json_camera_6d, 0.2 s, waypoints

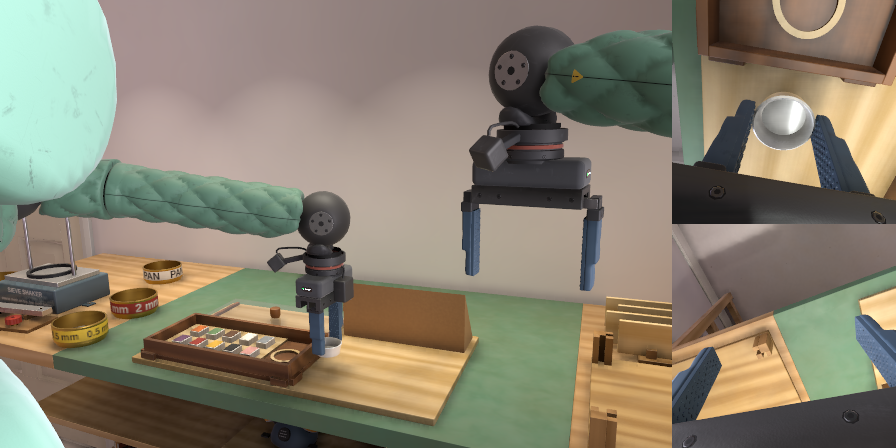R 207 50 604, 3 98 19, -84 -8 54, 110. L -15 196 933, 3 98 19, 48 -18 86, 47. Camera 437, -3 -98 -19
{"right": {"position": [0.207, 0.050, 0.604], "rotation": [-0.546, 0.174, -0.820, -0.837, -0.078, 0.541], "gripper": 0.110}, "left": {"position": [-0.015, 0.196, 0.933], "rotation": [-0.875, -0.068, 0.479, 0.483, -0.183, 0.856], "gripper": 0.047}}

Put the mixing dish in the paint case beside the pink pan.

{"right": {"position": [0.207, 0.050, 0.603], "rotation": [-0.546, 0.175, -0.819, -0.837, -0.078, 0.541], "gripper": 0.110}, "left": {"position": [-0.044, 0.170, 0.944], "rotation": [-0.886, -0.065, 0.459, 0.463, -0.184, 0.867], "gripper": 0.042}}
